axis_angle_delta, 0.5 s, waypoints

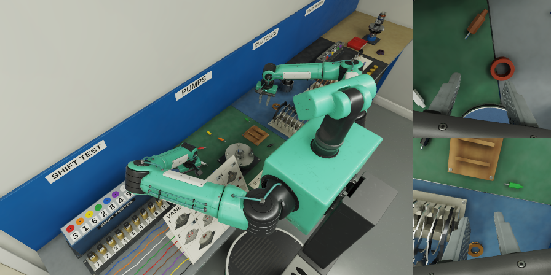R 558 -437 200, 0 0 -100, 92 40 0, 32. L 545 145 70, 0 1 -100, 30 95 1, 56. Base. Camera -68 572 1273, 47 -42 -77, -69 -73 -2

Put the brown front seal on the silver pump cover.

right position: 0.0 0.0 0.0
left position: 0.3 3.3 -1.0; rotation: 0.81 0.52 0.27 0.3
base: 0.0 0.0 0.0
